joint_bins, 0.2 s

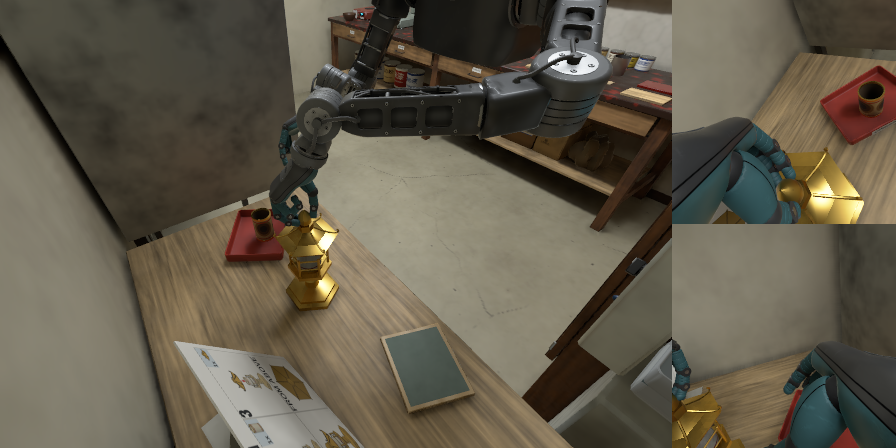R joints 11 15 -36 115 -3 -64 86, 534 -8 266, 30 64 -71, 90 -44 -1, 42, tips 15 8 124, 15 85 126, 7 44 74, -10 40 66. L joints 73 36 -81 78 70 -65 17, 628 175 253, -23 13 -96, -87 42 27, 21, tips 15 -28 124, 24 -64 126, 6 -64 125, -10 -43 55. Torso joints 530. Camera 847 652 690, -40 -63 -66, -84 55 -2

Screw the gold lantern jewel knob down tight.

128 128 128 128 128 128 128 112 128 128 128 128 128 128 128 128 128 128 128 128 126 122 135 111 161 124 31 18 128 128 128 128 128 128 128 128 128 128 128 128 128
